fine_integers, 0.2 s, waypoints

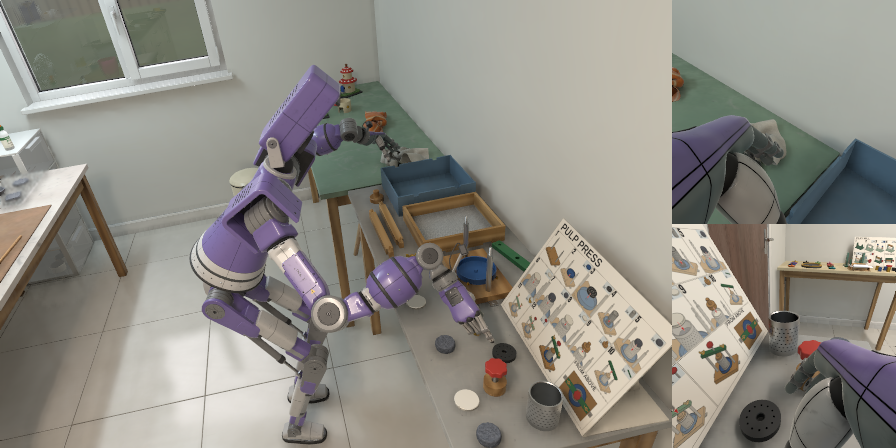R 626 -405 73, 53 1 -85, 8 -100 4, 50, tips 15 2 125, 15 91 125, 6 43 74, -10 40 67. L 455 519 141, 60 -22 -77, -34 -94 0, 96, tips 15 12 123, 21 -106 124, 4 -106 125, -13 -107 122. Base. Camera 396 -1320 998, -10 84 -54, 99 4 -12
62640,-40467,7325,30070,1418,8544,5035,1525,211,12464,1455,9148,12541,612,4344,7443,-975,4033,6653,45513,51947,14139,27993,-4964,10186,9600,1509,1201,12308,2109,-10569,12422,399,-10624,12529,-1252,-10688,12155,0,0,0

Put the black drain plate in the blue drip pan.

63454,-43117,6746,29938,-837,8895,5017,1528,123,12445,1454,9163,12539,613,4344,7453,-973,4032,6662,45496,51965,14184,28013,-4994,10175,9600,1504,1196,12309,2112,-10564,12425,394,-10617,12531,-1257,-10692,12154,0,1,0
